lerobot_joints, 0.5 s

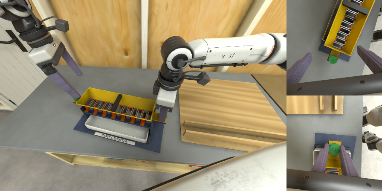R joints 93 48 -92 125 -87 90 -158, 356 -171 147, -1 -1 -100, -82 57 0, 29. L joints 119 21 -126 70 -46 74 123, 553 128 226, -3 -18 -98, -100 2 3, 128. Torso joints 394. Base. Head -17 48. Camera 145 -23 540, 63 -20 -75, -30 -96 0
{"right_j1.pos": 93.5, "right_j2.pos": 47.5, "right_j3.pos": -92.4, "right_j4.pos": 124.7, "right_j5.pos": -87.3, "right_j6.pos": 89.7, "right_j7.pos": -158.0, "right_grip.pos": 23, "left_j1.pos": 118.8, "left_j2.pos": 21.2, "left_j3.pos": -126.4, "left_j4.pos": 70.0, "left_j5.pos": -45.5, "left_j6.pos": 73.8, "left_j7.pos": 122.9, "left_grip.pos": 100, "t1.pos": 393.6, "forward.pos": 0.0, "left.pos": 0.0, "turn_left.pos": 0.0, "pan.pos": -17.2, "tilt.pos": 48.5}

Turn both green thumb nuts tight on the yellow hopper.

{"right_j1.pos": 93.4, "right_j2.pos": 47.5, "right_j3.pos": -92.6, "right_j4.pos": 124.7, "right_j5.pos": -87.6, "right_j6.pos": 89.7, "right_j7.pos": -158.0, "right_grip.pos": 0, "left_j1.pos": 120.8, "left_j2.pos": 18.4, "left_j3.pos": -128.6, "left_j4.pos": 67.9, "left_j5.pos": -51.7, "left_j6.pos": 78.4, "left_j7.pos": 127.0, "left_grip.pos": 100, "t1.pos": 393.9, "forward.pos": 0.0, "left.pos": 0.0, "turn_left.pos": 0.0, "pan.pos": -17.1, "tilt.pos": 48.5}
